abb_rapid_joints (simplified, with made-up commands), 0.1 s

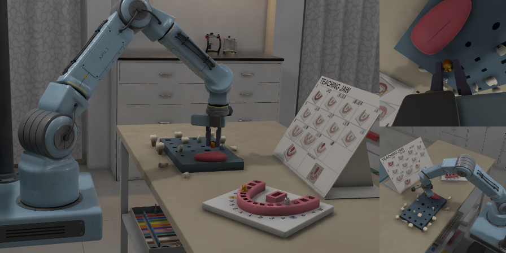R joints -39 40 -30 98 10 57 100, 561 171 66, 0 0 -100, -89 46 0, 18. Torso joints 522. Base. Camera 41 -1372 494, 26 94 -23, 96 -26 3
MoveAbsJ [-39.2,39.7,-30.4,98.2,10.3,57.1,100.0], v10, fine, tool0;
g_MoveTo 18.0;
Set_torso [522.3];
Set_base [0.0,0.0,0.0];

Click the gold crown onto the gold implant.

MoveAbsJ [-35.4,36.7,-28.8,100.4,7.6,56.8,91.4], v200, fine, tool0;
g_MoveTo 14.4;
